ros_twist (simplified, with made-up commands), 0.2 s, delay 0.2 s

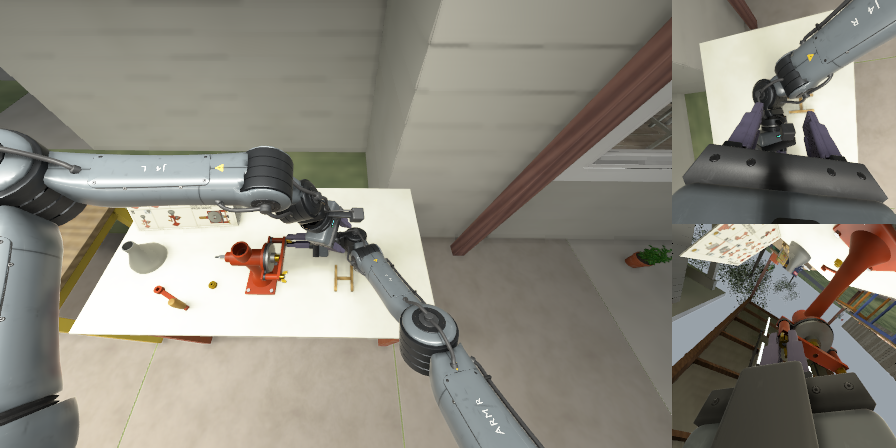R 523 232 190, -21 98 0, -69 -15 -70, 14. L 501 62 321, 23 -37 -90, -96 6 -27, 57. Base. Camera 227 15 830, 52 12 -85, 22 -98 0

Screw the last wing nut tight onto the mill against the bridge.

right_twist: {linear: {x: 0.000, y: 0.000, z: 0.000}, angular: {x: -0.43, y: 1.96, z: -0.01}}
right_gripper: {position: 0.000}
left_twist: {linear: {x: 0.000, y: 0.000, z: 0.000}, angular: {x: 0.00, y: 0.00, z: 0.00}}
left_gripper: {position: 0.057}
cmd_vel: {linear: {x: 0.000, y: 0.000}, angular: {z: 0.00}}
